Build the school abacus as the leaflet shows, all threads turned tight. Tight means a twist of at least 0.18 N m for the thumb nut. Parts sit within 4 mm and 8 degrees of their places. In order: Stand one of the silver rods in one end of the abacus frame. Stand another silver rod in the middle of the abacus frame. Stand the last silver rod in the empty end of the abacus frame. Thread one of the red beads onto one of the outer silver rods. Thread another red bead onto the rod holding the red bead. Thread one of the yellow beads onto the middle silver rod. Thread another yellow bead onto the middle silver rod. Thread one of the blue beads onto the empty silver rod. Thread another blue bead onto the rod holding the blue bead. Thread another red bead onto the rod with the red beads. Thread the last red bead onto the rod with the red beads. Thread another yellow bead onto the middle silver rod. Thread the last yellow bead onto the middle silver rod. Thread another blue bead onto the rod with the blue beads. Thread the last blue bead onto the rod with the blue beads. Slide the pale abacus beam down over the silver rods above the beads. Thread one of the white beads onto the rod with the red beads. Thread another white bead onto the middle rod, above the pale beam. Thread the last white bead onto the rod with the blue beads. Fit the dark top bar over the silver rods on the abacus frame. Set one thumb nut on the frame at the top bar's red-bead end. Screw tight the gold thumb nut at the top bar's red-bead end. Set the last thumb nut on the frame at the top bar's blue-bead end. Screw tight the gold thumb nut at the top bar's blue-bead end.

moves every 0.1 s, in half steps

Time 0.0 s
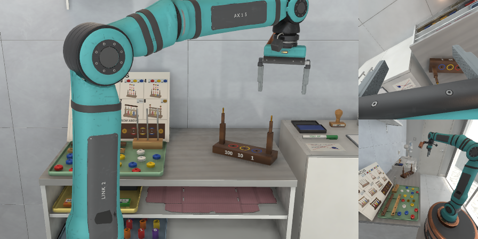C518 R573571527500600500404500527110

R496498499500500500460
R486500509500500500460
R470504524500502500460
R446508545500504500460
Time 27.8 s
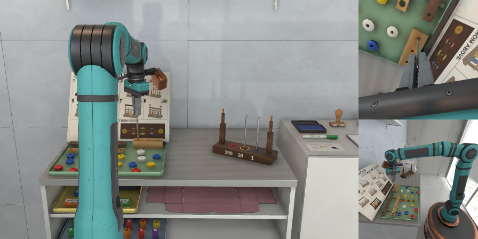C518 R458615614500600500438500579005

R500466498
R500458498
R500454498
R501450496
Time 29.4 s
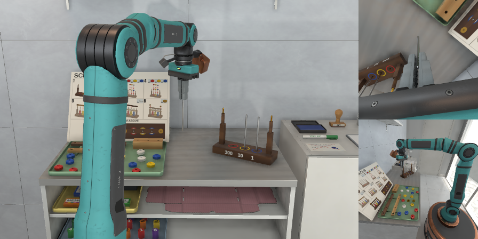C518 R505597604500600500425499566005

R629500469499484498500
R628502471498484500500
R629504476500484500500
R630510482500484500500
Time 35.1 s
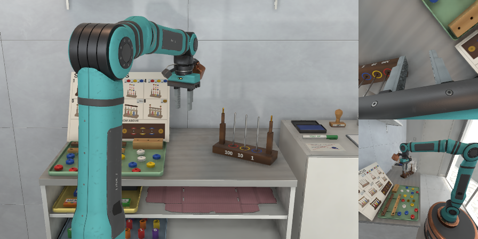C518 R500605596500600499414501551038

R375548480
R375548480
R375550480
R377550481
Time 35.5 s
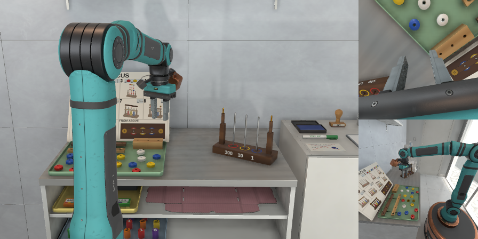C518 R478614593500600500414501551038

R377550481502498500500
R379552481
R379554481
R379556481
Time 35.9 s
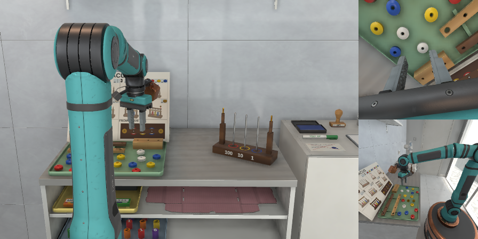C518 R458623590501600500413501550038

R381560482
R385562483
R395564483
R417558486
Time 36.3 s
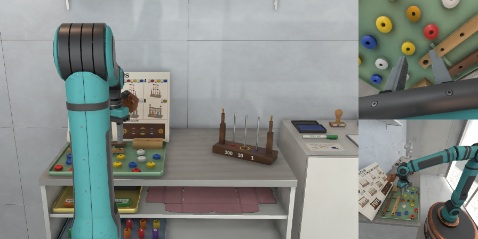C518 R438634587501600500413501550038

R443548490
R470530495
R488514497
hold
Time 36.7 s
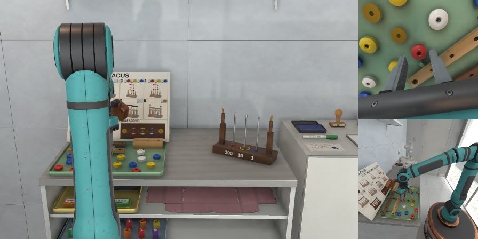C518 R430641586501600500413500550038

hold
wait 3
R505498497
hold
hold
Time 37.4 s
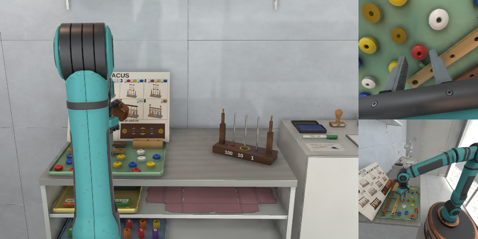C518 R431641586500600500413500550038

hold
hold
R500508500
R498520501
R498530501
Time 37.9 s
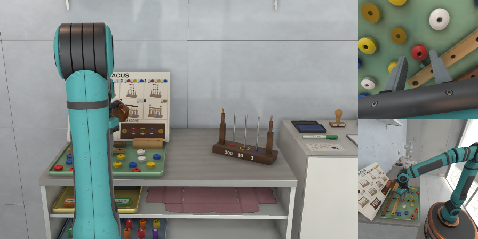C518 R431642586500600500413500550038

R498530500
R500524498
R500516498
R500510498
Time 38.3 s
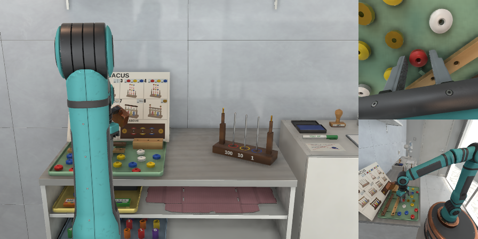C518 R430647586500600500413500550038

hold
hold
hold
R500498498500500500462
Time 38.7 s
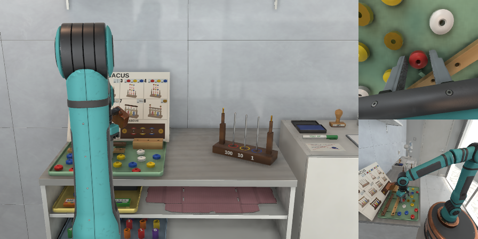C518 R430648586500600500413500550038

hold
hold
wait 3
R502476499
R504450499
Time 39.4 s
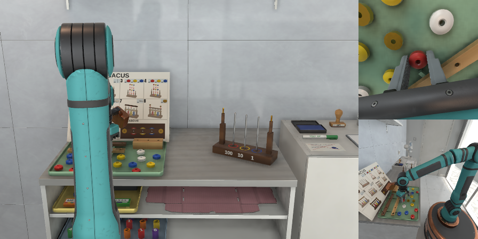C518 R430648586500600500413500550028

R518420500
R536402503
R567402506
R592410512
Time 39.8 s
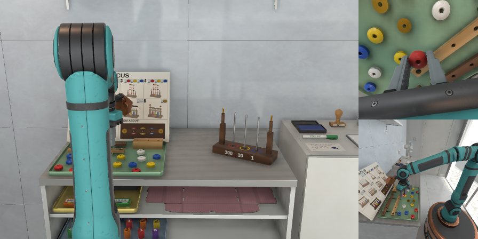C518 R435633587500600500413500550028

R610422514
R620432515
R626440514
R630446515
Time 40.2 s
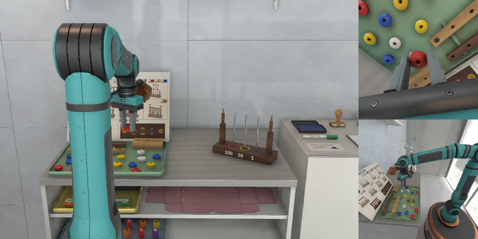C518 R455621590500600500413499550028

R630450515
R632452517
R632454515
R632456515
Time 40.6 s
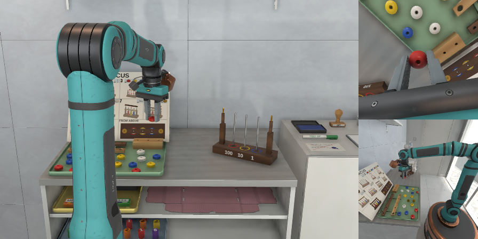C518 R477613593499600500413499550028

R634458516
R634460518
R634460516
R634462518
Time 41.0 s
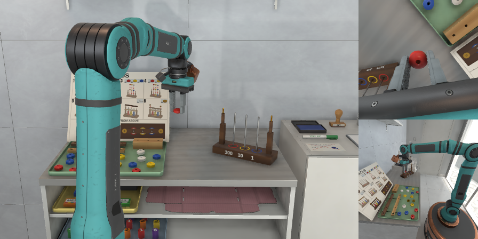C518 R500606596500600500413499550028

R634464516
R634468516
R634472516
R634474516500502500500
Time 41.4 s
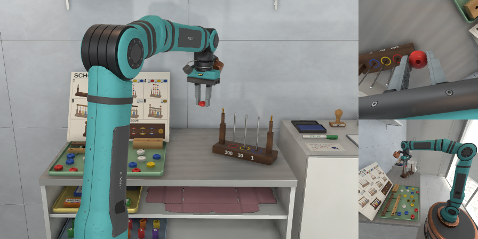C518 R523601599500600500413500550028

R634480518
R628486516
R604496513
R574504508
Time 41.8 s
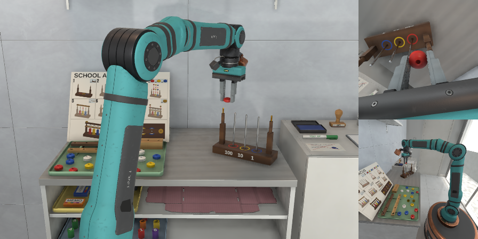C518 R545598602499600500414499551028

R540504504
R516502502
hold
R499498498500500498500
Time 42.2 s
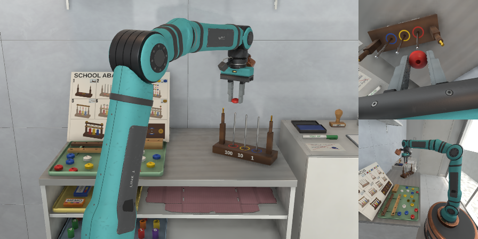C518 R550599603500600500414500551028

hold
hold
R500514498
R500532498
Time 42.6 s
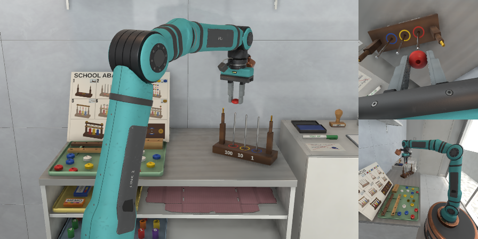C518 R550601602500600500414500551028

R500546498
R500546498
R499542498
R499540498
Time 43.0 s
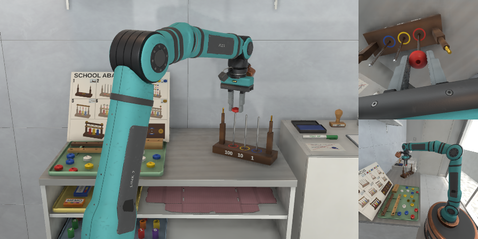C518 R551609602500600500414500551028

R496546499
R496554499
R496562499
R497562497
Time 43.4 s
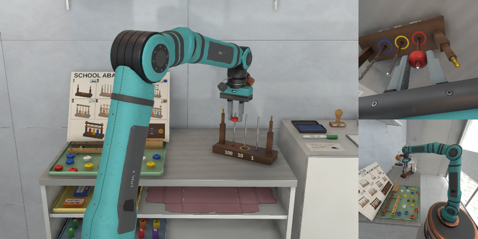C518 R551619602500600500414500551028

R499552498
R498538500500500500510
R498520500500500500509
hold
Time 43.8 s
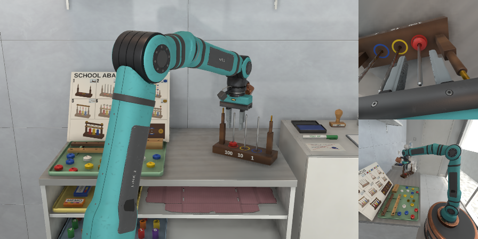C518 R551625602500600500414500551037

hold
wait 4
R496496499
hold
hold
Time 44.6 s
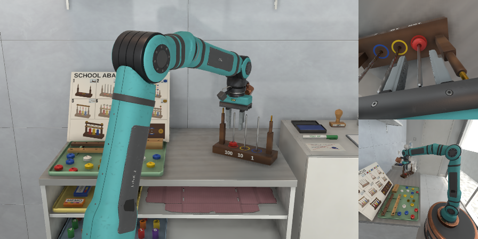C518 R550625602500600500414500551037

R496498499
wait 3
R499476498
R499452498
R499416498
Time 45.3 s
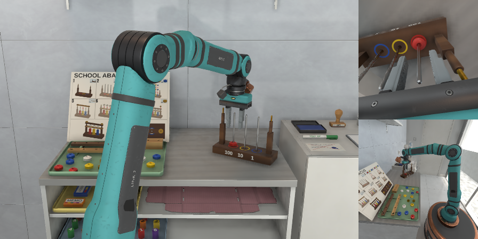C518 R550622602500600500414500551037

R498392500500498500500
R495382497500496500500
R487390493500494500500
R473418485500492500500
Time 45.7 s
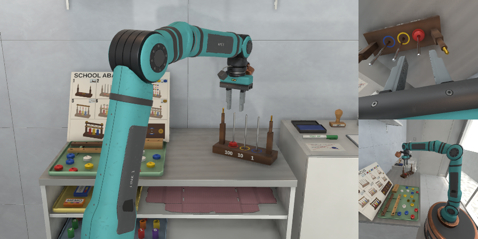C518 R550605602500600500413500549037

R454448477500490500500
R427482462500488500500
R405504450500484500500
R391518441500482500500
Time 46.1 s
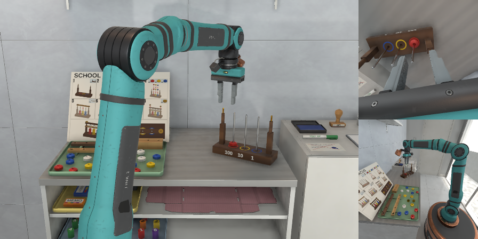C518 R539599597500600500410500543037

R387526438500482500500
R383530439500482500500
R383530439500482500500
R384532437500482500500
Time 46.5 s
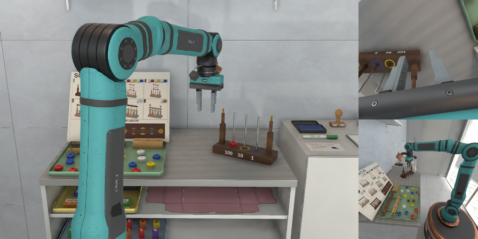C518 R520604586500600500405500533037

R385532437500482500500
R385534437500482502500
R385534437500482502500
R387538438500482502500
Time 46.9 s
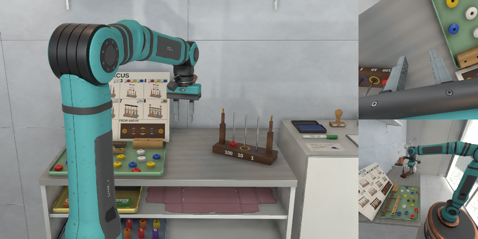C518 R500611576500600500402500522037

R389540438500482500500
R391546441502482500500
R393552441500482502500
R396562444500482502500
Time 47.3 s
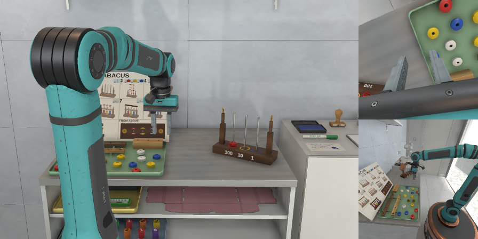C518 R482618566501600500401501511037

R402570445500484502500
R413580452502486500500
R427588460500488502500
R449582471500492502500
